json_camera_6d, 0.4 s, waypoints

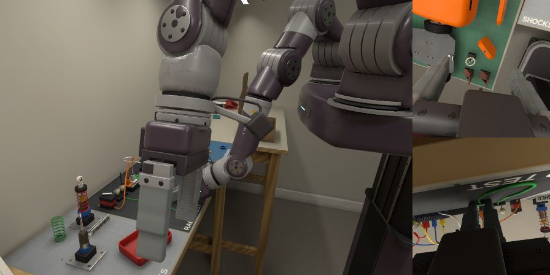R -96 172 722, -83 44 35, -22 31 -92, 12. L -41 106 288, -12 99 6, 25 -3 97, 94. Base. Camera 1281, 4 -94 -33
{"right": {"position": [-0.096, 0.172, 0.722], "rotation": [0.516, 0.842, 0.158, -0.223, 0.310, -0.924], "gripper": 0.012}, "left": {"position": [-0.041, 0.106, 0.288], "rotation": [-0.962, -0.128, 0.242, 0.248, -0.033, 0.968], "gripper": 0.094}, "base": [0.000, 0.000, 0.000]}

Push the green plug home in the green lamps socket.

{"right": {"position": [-0.097, 0.165, 0.720], "rotation": [0.518, 0.841, 0.157, -0.222, 0.310, -0.924], "gripper": 0.000}, "left": {"position": [-0.041, 0.106, 0.288], "rotation": [-0.962, -0.127, 0.242, 0.248, -0.033, 0.968], "gripper": 0.094}, "base": [0.000, 0.000, 0.000]}
